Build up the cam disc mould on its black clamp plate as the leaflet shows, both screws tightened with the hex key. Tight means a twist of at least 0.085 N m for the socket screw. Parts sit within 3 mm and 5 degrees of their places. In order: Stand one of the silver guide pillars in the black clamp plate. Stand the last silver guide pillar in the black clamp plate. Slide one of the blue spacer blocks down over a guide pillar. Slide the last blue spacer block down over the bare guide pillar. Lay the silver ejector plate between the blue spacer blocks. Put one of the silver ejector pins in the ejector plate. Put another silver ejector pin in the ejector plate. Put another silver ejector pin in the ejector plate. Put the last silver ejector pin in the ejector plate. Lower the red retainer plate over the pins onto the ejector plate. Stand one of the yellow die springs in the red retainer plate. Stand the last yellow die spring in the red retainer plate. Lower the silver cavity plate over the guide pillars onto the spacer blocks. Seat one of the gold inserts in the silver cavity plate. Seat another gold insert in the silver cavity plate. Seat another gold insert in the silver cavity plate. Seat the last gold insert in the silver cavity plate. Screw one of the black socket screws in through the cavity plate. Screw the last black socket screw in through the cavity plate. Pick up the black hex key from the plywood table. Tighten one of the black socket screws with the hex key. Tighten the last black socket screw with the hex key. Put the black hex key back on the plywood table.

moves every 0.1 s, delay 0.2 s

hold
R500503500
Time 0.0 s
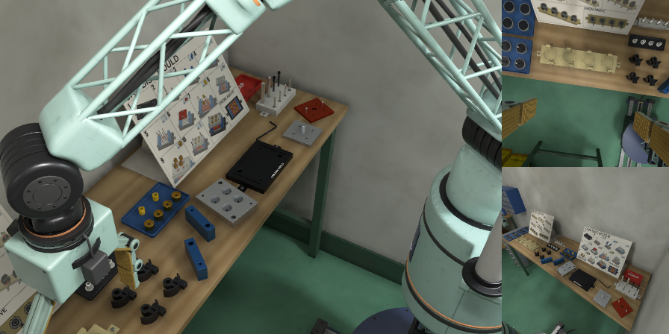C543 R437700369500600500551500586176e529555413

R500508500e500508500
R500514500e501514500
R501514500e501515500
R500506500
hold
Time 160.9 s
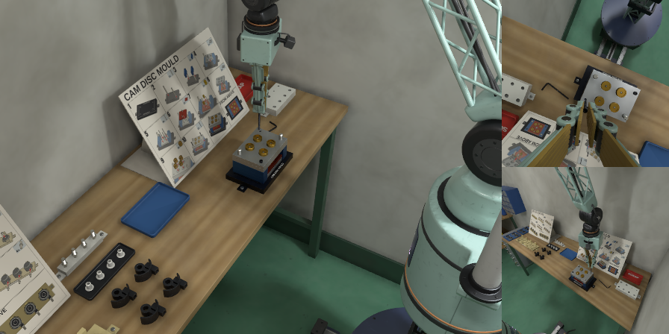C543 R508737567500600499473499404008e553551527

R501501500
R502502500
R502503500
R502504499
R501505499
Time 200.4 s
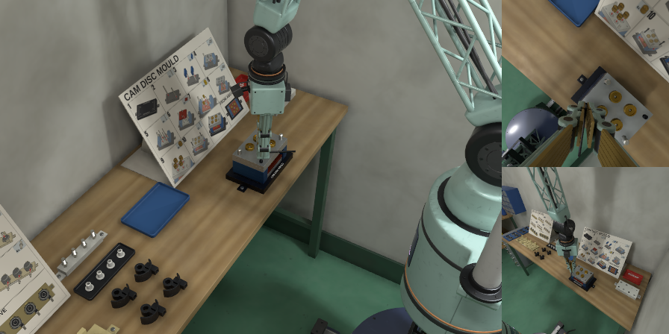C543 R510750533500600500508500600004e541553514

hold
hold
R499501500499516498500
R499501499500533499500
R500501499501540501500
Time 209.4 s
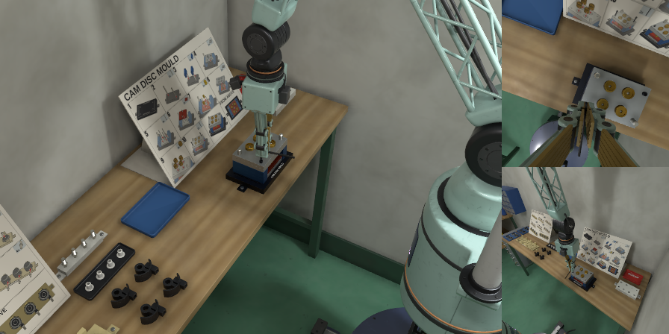C543 R510749533500600500531500595004e542552513

R500504500500502500500
R500503499500516500500
R500503499500531500500
R499502499500539500500
R499500499500540500500
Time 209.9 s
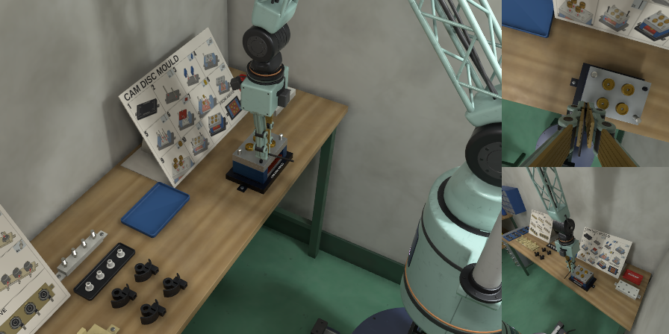C543 R510750533500600500552500586004e541553514

R499500499500540501500
R499500500500537501500
R499500500499523501500
R500500500499508500500
hold
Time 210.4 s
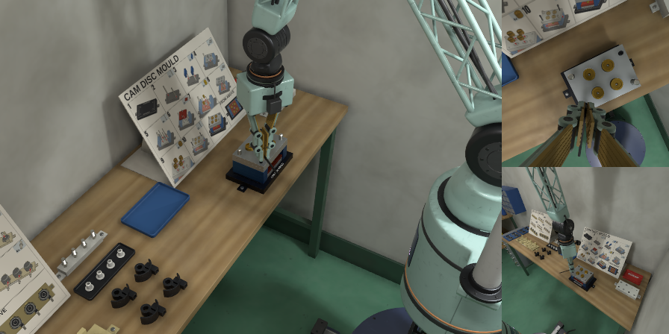C543 R509750533500600500593500537004e540553514

hold
R500500500501511499500
R499500500499522498500
R499500500499526499500
R500500500500524501500
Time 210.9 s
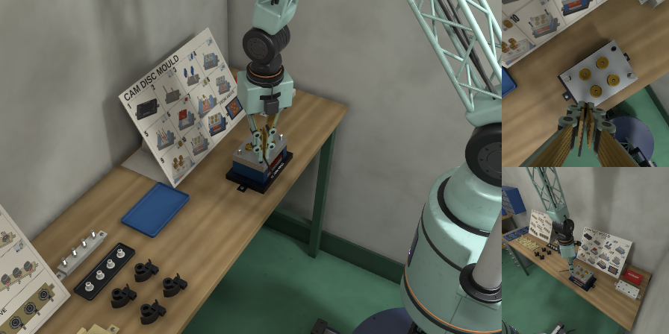C543 R509750533500600501596500526004e540553513

R500500500501516502500
hold
hold
R500500500500512499500
R500500500501522500500
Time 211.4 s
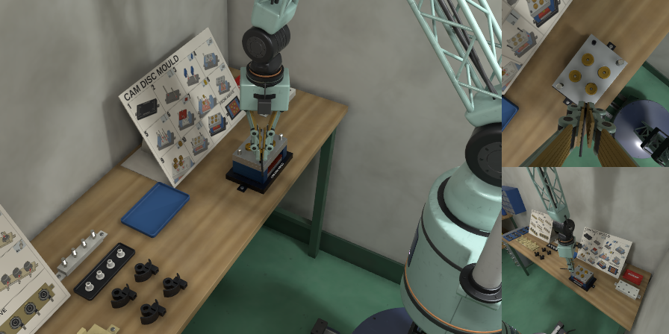C543 R509750533500600499600500499004e540554514

R500500500500517500500
hold
hold
R501500500501497500500
R501499500501493500500
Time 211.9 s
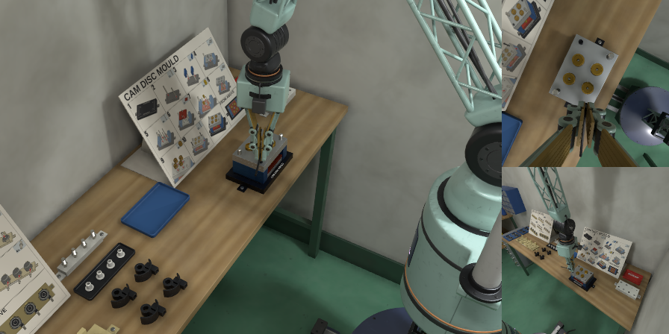C543 R509750533500600499598500479004e540554514

R500495500499494500500
R500491501
R500485503500500499500
R501482508502502499500
R504482527504505498500
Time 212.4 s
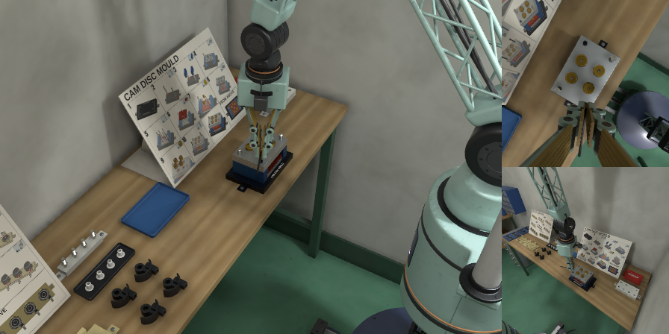C543 R509747533500600500599500485004e543551512

R506486547505508497500
R507493562506509496500
R507500567508510495500
R508507568510510495500
R508513567511510496500
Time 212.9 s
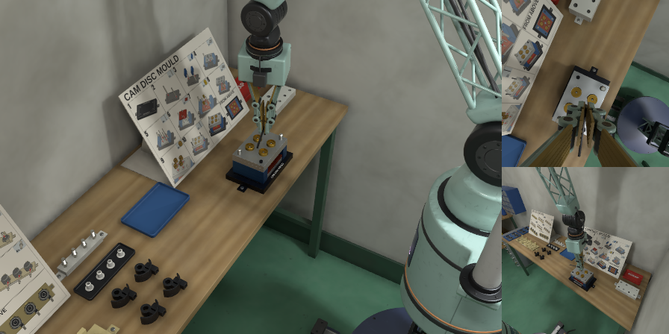C543 R512741557505600506596497472004e549551520

R507519566512510497500
R507526563512510497500
R506536556512510497500
R505544548512509497500
R503548533511508498500
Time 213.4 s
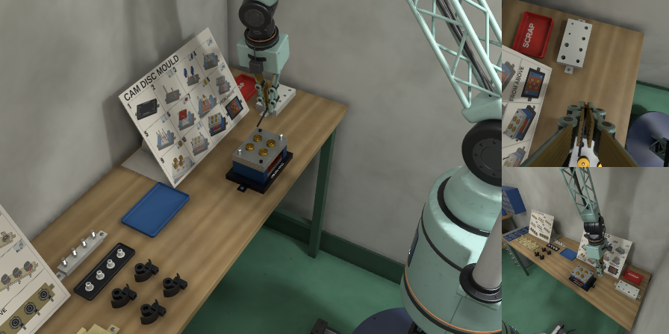C543 R516753590513598517589496454004e544565539

R501545518510506499500
R499531507507503500500
R499517501504500500510
R500506499501500500508
R499503499
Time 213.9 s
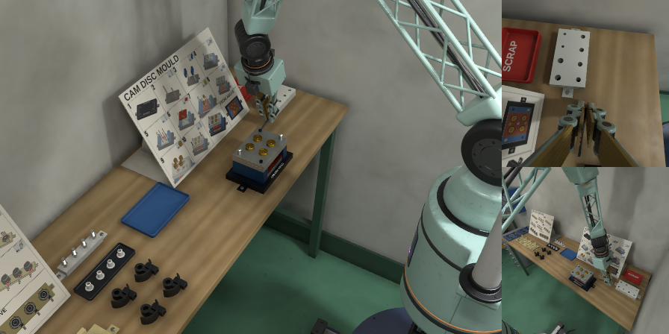C543 R517772600518595527584500445004e534581548

hold
hold
hold
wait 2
R503501498
R506502496500500500510
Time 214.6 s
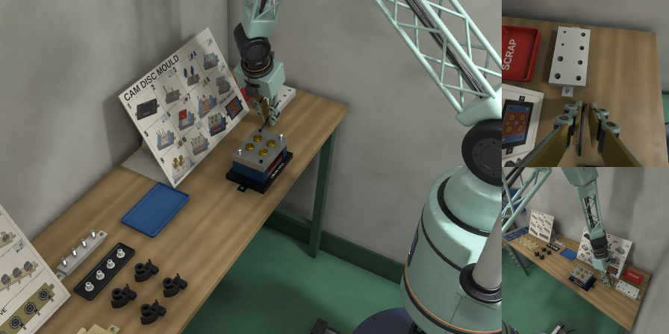C543 R517773599518595527584500445014e532582548

R509503495
R510504494
R511505493
R510502493
R507488496
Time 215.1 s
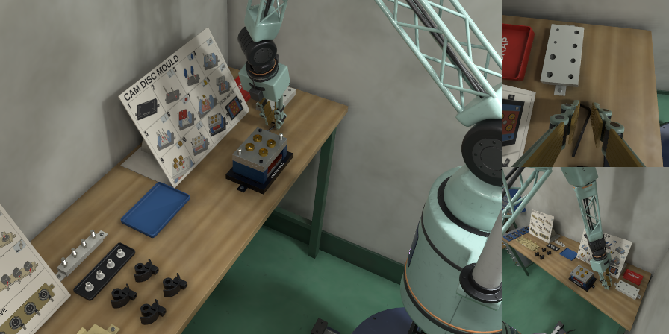C543 R522775597518595527584500445024e533582549

R504472497
R503458498497500502500
R505454497494500503500
R507457497492500504500
R507464496491500504500
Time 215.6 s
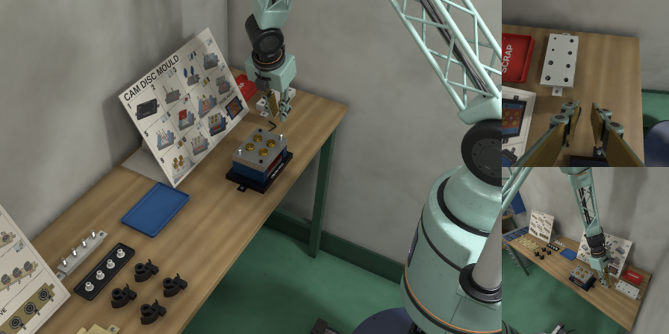C543 R524759595515596525584501446024e543569543

R507468496490500505500
R507466496490501505500
R507463495489501506500
R507464495489500506500
R506470497490500505500
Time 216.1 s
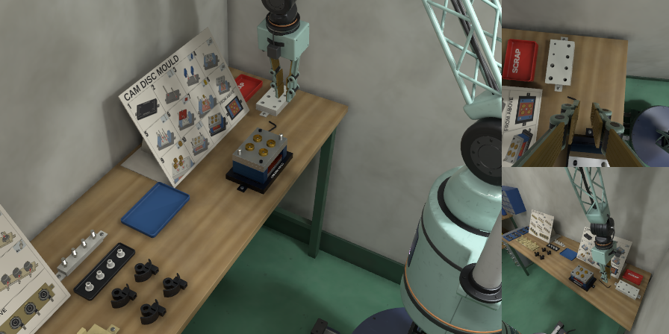C543 R528740592506599510584501445024e561554538

R503478498492500504500
R501489499
hold
R500500500
hold
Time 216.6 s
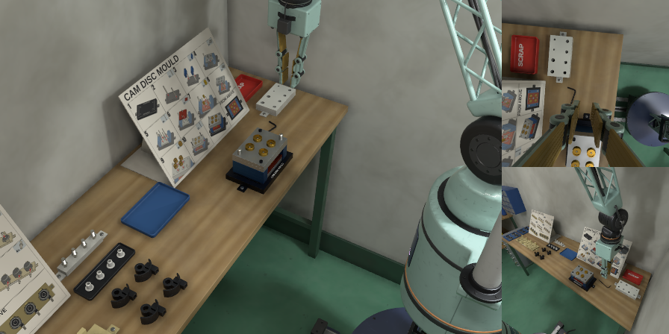C543 R530730591500600501584501446024e570548537

hold
hold
hold
hold
hold
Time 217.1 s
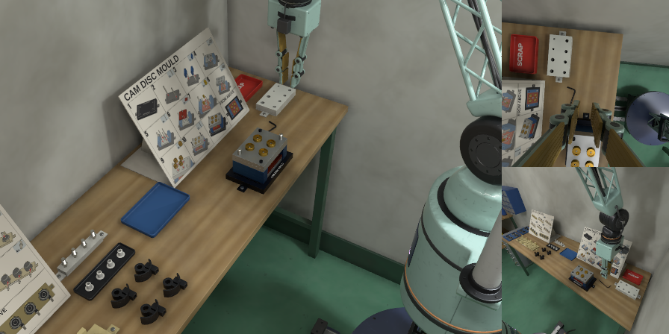C543 R530730591500600500584500445024e570549537

hold
hold
hold
hold
hold
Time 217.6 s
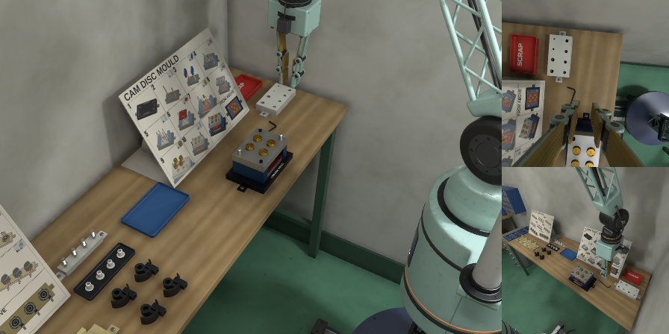C543 R530730591500600500584500445024e570549537

done
